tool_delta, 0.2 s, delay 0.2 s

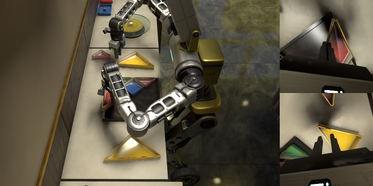R -128 1001 1226, 0 100 0, 41 0 91, 24. L -128 997 867, 0 100 -1, -70 0 71, 2. Base. Camera 1085, 0 74 68, 100 0 0

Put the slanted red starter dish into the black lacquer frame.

R592536501500501523500 L491497507500499500498 B500500500
